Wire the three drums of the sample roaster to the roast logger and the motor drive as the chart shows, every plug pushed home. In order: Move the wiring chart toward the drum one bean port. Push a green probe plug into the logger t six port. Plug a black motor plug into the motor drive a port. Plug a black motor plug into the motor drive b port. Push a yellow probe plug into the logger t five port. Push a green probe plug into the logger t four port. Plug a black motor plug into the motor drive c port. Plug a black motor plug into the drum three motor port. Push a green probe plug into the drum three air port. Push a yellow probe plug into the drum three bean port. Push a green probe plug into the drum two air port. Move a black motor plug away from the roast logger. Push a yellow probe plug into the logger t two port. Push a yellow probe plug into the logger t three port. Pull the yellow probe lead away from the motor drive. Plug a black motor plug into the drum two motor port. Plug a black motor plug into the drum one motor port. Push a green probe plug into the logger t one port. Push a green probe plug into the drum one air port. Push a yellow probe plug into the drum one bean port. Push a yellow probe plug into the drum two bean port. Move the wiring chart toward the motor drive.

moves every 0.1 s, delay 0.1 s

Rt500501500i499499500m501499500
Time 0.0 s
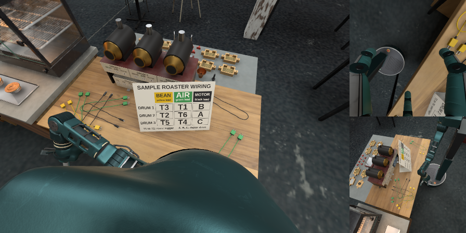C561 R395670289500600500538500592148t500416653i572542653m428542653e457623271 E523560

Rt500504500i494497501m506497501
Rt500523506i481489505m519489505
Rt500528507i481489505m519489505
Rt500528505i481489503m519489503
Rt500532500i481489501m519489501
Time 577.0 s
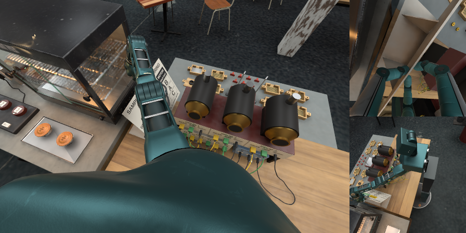C561 R460648381523597492591475465016t500495649i519511649m481511649e482592317 E519560

R508497497501500504500
R511496496502500506500
R515494494502500507500
R520493492503500509500
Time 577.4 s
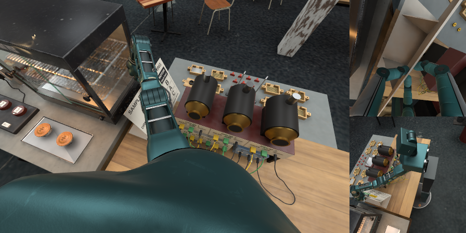C561 R464646379516598494592483465016t500495649i519511649m481511649e487600314 E519560

R524492491504500510500
R527492490504500511500
R528492489504500511500
R528493489504500511500
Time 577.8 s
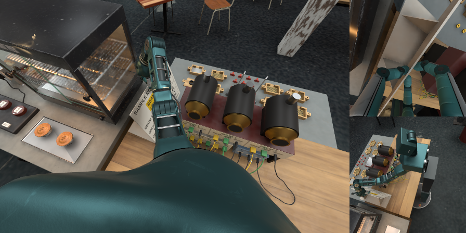C561 R474642376502600500593498465016t500495649i519511649m481511649e497610309 E519560

R526492490503500511500
R523489491503500510500
R519485493503500508500
R512482496502500506500
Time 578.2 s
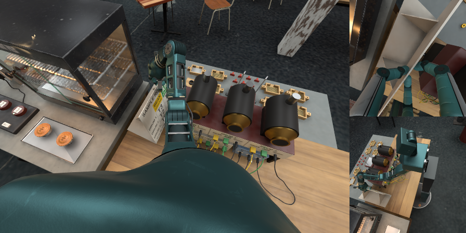C561 R483638372489599505593512465015t500497648i519511649m481511649e505615305 E519560

R506480498
R502481499
R500484499
R500487500
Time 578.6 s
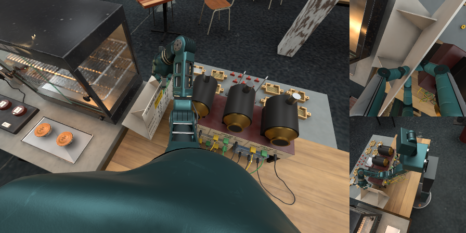C561 R485631371486599505592515465015t500496649i519511649m481511649e507613307 E519560

R500490500
R500493500
R501495500
hold
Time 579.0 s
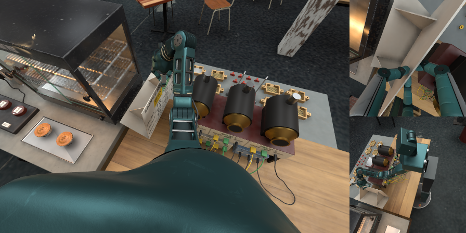C561 R485628371486599505593515465015t500496649i519511649m481511649e507611308 E519560

R500498499
hold
hold
hold
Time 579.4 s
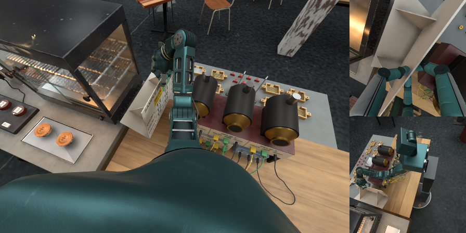C561 R485628371486599505593515465015t500496649i519511649m481511649e507611308 E519560

B496500500
B489500500
B480500500
B472500500
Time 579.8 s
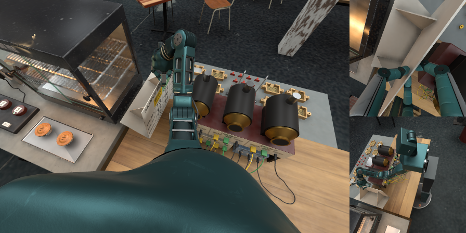C561 R484628371486599504592515465015t500497649i519511649m481511649e507611307 E519560

B464500500
B457500500
R500498498501500501500 B451500500
B445500500
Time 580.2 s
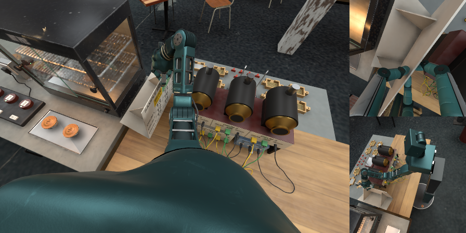C561 R485628371486599505592515465015t500497649i519511649m481511649e507612308 E519560

B440500500
B435500500
B432500500
B428500500
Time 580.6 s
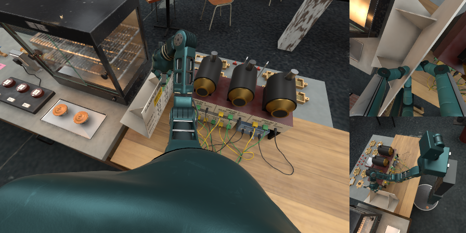C561 R485628371486599505592515465015t500497649i519511649m481511649e506612304 E519560

B427500500
B426500500
B427500500
B428500500
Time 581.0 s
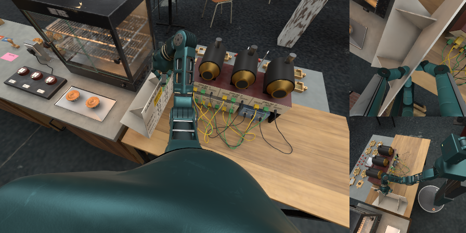C561 R485628371486599505592515465015t500497649i519511649m481511649e506612305 E519560

R500499500 B430500500
B432500500
B437500499
B442500499
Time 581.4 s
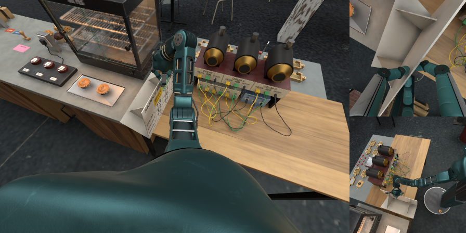C561 R485628372486599506592515465015t500497649i519511649m481511649e508612309 E519560

B447500500
B453500500
B460500500
B468500500
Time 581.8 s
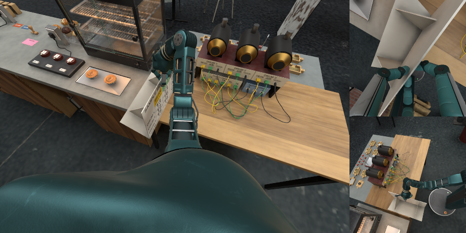C560 R485628372486599506592515465015t500497649i519511649m481511649e508612309 E519560

B476500500
B484500500
B492500500
hold
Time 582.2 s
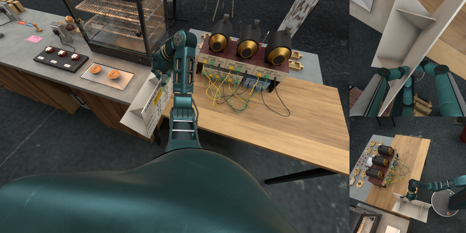C560 R485628372486599506592515465015t500497649i519511649m481511649e508612309 E519560

hold
hold
hold
hold
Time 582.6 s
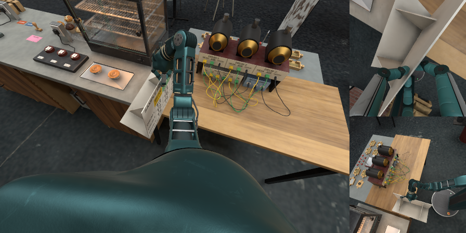C561 R485628371486599505592515465015t500497649i519511649m481511649e507612308 E519560

hold
hold
hold
R503499500
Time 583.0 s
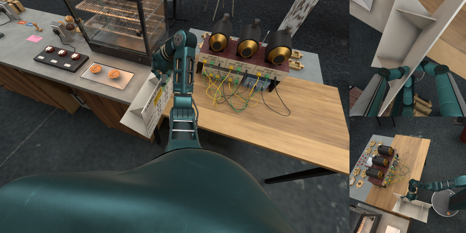C561 R485628371486599505592515465015t500497649i519511649m481511649e507612308 E519560

R506499500500501500500
R510498500500502500500
R513498499500502501500
R515498499500503501500
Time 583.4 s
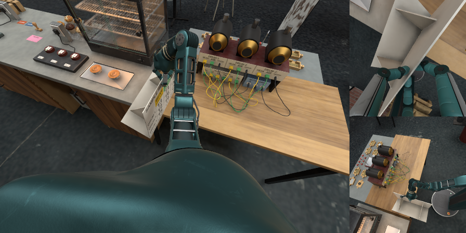C561 R488628372486599505592515463015t500497649i519511649m481511649e510612308 E519560

R518499500500503500500
R521498500500504500500
R523498499500504500500
R526498498501505500500
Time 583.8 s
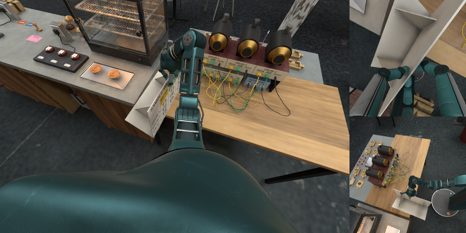C561 R497627371486599506590515458015t500497649i519511649m481511649e514612307 E519560

R529498498501505500500
R533498497500506501500
R535498495500507501500
R538498494500507500500
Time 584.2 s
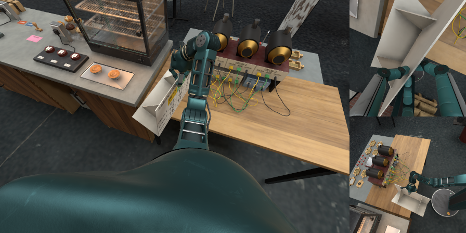C561 R510627370486599508585516450015t500497649i519511649m481511649e521612306 E519560

R539498493500507500500
R540497492500508500500
R541498490500508500500
R541498488500508500500
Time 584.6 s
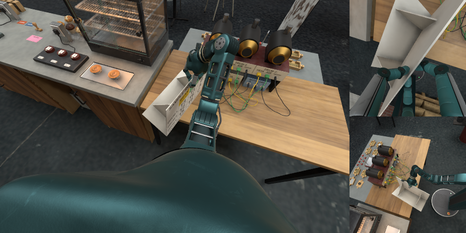C561 R527626367487599509579515441015t500497649i519511649m481511649e529613303 E519560

R540498487500508500500
R539498487500508500500
R539499486500508500500
R539499484500508500500
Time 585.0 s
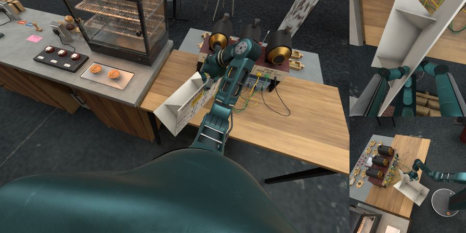C561 R542626363488599510573515433015t500497649i519511649m481511649e538613299 E519560

R539499483500508500500
R538499482500508500500
R538499481500508499500
R537499479500508499500
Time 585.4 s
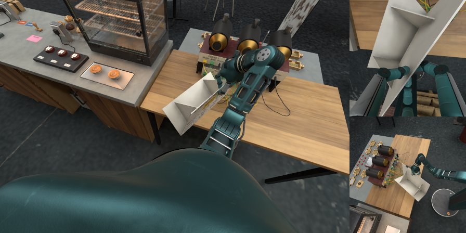C561 R560626355490599512564515425015t500497649i518511649m481511649e545613293 E519560

R536499479500508500500
R535499478500508500500
R535499477500508500500
R534500476500508500500
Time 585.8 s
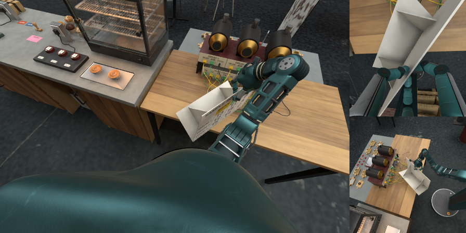C561 R573626347491599512556515418015t500496649i519511649m481511649e552613287 E519560

R533500475500508500500
R533500474500508500500
R532501473500508499500
R531501472500508499500
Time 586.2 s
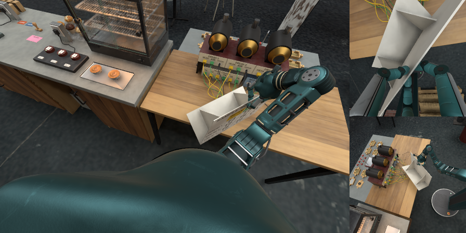C561 R589627335493599513545515412015t500496649i519511649m481511649e559612280 E519560

R530501471500508500500
R530501470500508500500
R529501470500508500500
R528501469500508500500
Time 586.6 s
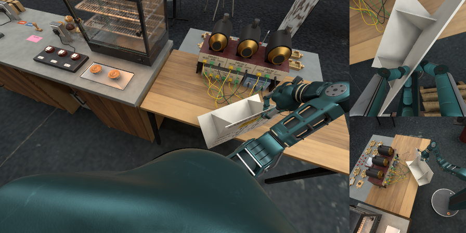C561 R602628323495599514534515407015t500496649i519511649m481511649e564612273 E519560

R527501468500508500500
R525501468501508500500
R524501468501508500500
R522502468500507500500
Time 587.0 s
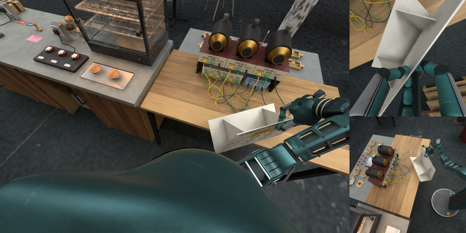C561 R612629311496599515524515404015t500496649i519511649m481511649e568611264 E519560

R520501469500507500500
R518501470500507499500
R517501472500506499500
R514502474500505500500
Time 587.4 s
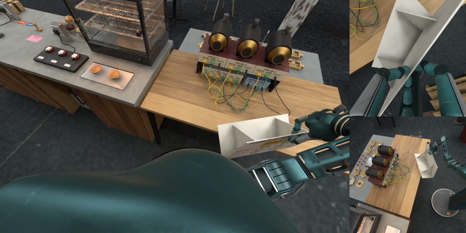C561 R620630298498599515514515402015t500496649i519511649m481511649e571611257 E519560

R513501475500505500500
R511501477500505500500
R510501478500505500500
R508501480500504500500
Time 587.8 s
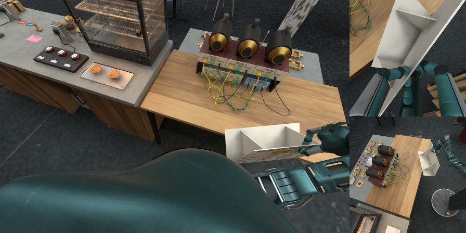C561 R626631287499599515506515401015t500496649i519511649m481511649e572610252 E519560

R508500482500504500500
R507500484500503500500
R505500486501503500500
R504500488
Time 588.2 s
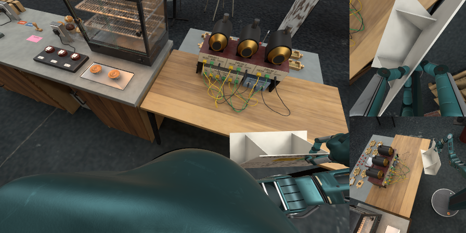C561 R630632280499599515502515401015t500496649i519511649m481511649e573610248 E519560

R503499490500502500500
R503499492
R502499493500501500500
R501499495501501500500
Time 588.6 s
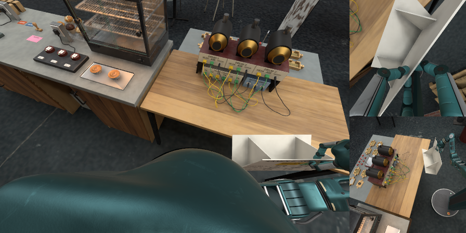C561 R631632277500599515500515401015t500496649i519511649m481511649e574609246 E519560

R501499496
hold
R500499498
hold
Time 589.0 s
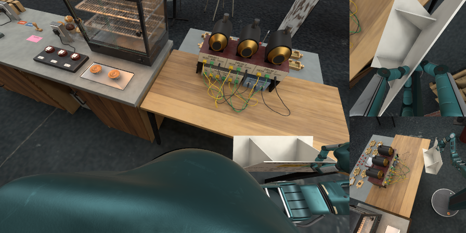C561 R631632275500599515499515401015t500496649i519511649m481511649e574609245 E519560

hold
hold
B503500500
B510500500
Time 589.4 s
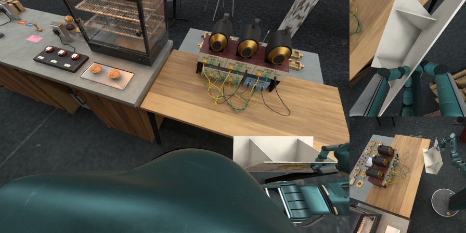C561 R631632275500599515499515401015t500496649i519511649m481511649e574609245 E519560

R500499501 B521500500
B532500500
B542500500
B551500500
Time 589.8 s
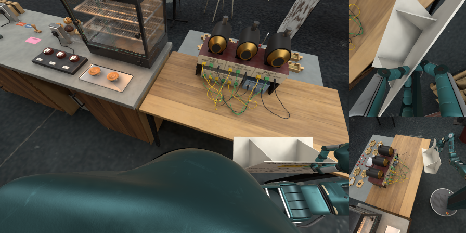C560 R632632276500599516499516401015t500496649i519511649m481511649e575609249 E519560

B559500500
B564500501
B567500501
B569500500
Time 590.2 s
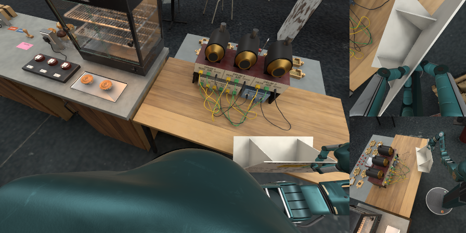C561 R631632275500599515499515401015t500496649i519511649m481511649e575609249 E519560

B569500500
B566500500
B562500500
B555500500
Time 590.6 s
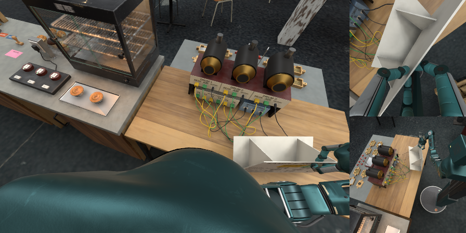C561 R631632275500599515499515401015t500496649i519511649m481511649e573609244 E519560

B548500500
B538500500
B528500500
B517500501
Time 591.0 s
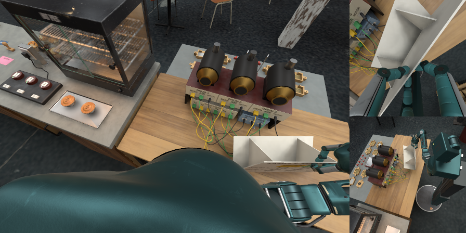C561 R631632275500599515499515401015t500496649i519511649m481511649e573609244 E519560

hold
hold
hold
hold
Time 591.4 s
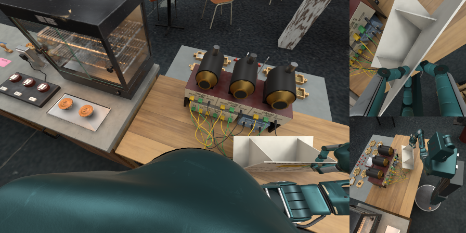C561 R631632275500599515499515401015t500496649i519511649m481511649e574609245 E519560

hold
hold
R500500499
R500500495
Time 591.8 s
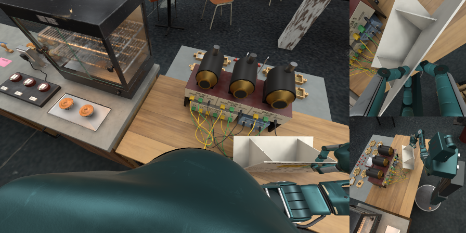C561 R631632275500599515499515401015t500496649i519511649m481511649e573609245 E519560

R499500491
R499501490
R500504490
R501506491
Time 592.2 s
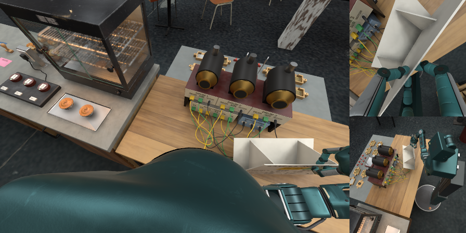C561 R632633272500599515499515401015t500496649i519511649m481511649e573610244 E519560

R500507490
R500508490501501500500
R500508491
R500508493
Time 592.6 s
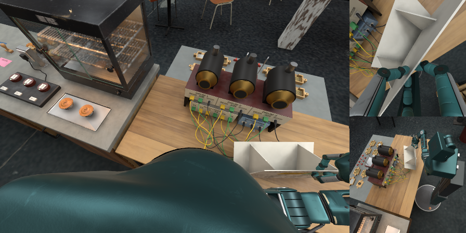C561 R632637268500599516498516401015t500496649i519511649m481511649e572611241 E519560

R500507496
R500507499
R500505500
R499504500
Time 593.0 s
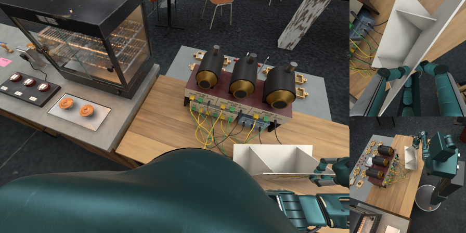C561 R632640266500599516498516401015t500496649i518511649m481511649e572612240 E519560

R499505500
R500506500
hold
hold
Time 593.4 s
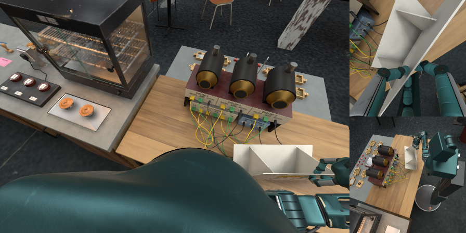C561 R633640266501599516498516401015t500496649i518511648m481511649e572612241 E519560

hold
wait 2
R499504500
R499501501
R500498502501500500500
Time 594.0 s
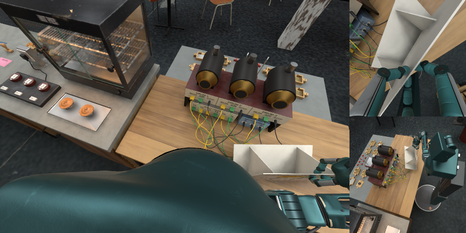C561 R632640266500599516498516401015t500496649i518511649m481511649e572612240 E519560

R500495503
R500493507
R499493512500500500500
R500495515
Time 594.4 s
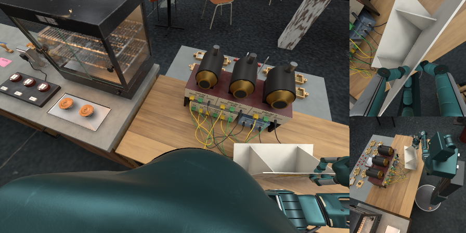C561 R632638269500599516498516401015t500496649i518511649m481511649e572612242 E519560

R500498517499500500500
R501499517
R501500517499500500500
R500502516498500500500
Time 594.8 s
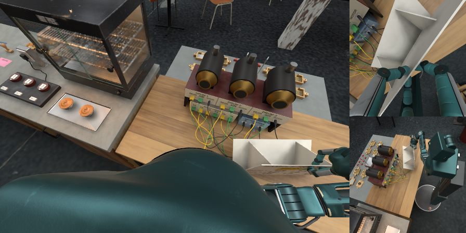C561 R633638276500599514498514401015t500496649i519511649m481511649e572611246 E519560

R499504515497500500500
R499503516496500500500
R500501517496500499500
R500501517495500499500
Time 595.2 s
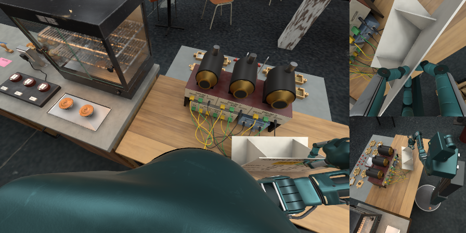C561 R633640283500600508498508400015t500496649i519511649m481511649e572610251 E519560

R500500517495500500500
R500501517495500500500
R500502517495500500500
R500502517495500500500
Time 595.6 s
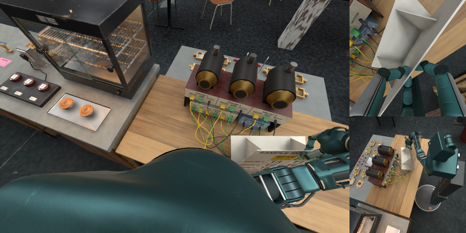C561 R633640290500600500498500400015t500496649i519511649m481511649e573608257 E519560

R500503517495500500500
R499503517496500500500
R499504517496500500500
R499504516496500500500
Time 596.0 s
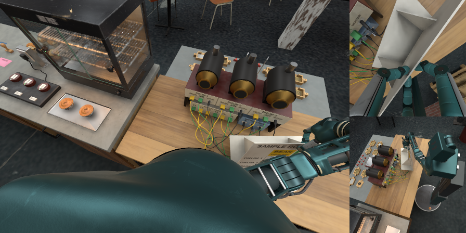C561 R633641297500600493498493400015t500496649i519511649m481511649e573605264 E519560

R500504515496500500500
R500504514497500500500
R500504512497500500500
R500504510498500499500
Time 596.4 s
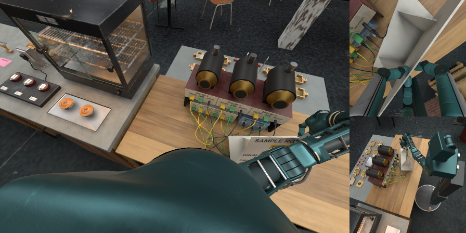C561 R633643302500599487498487401015t500496649i519511649m481511649e574601269 E519560

R499503509498500499500
R499503507499500500500
R500502505
R501502504500500500500
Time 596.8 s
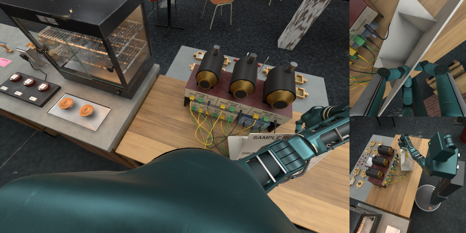C561 R633643305500599484498484401015t500496649i519511649m481511649e574600271 E519560

R500501503
R500501502
hold
hold
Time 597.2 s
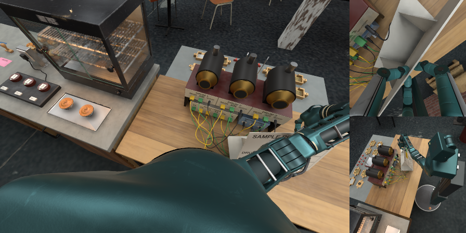C561 R633644306500599483499483401015t500496649i519511649m481511649e574599272 E519560

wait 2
R500501502500500500500
R500502503499500500500
R500502505499500500500
R500502506499500500500
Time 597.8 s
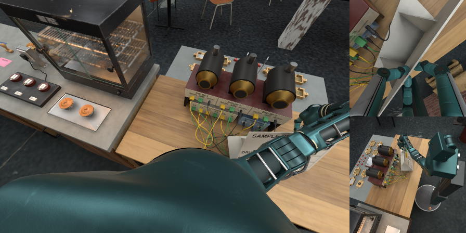C561 R633644307500598481499481402015t500496649i519511649m481511649e574598273 E519560

R500502506499500500500
R500502506499500500500
R500502506499500500500
R500503506499500500500
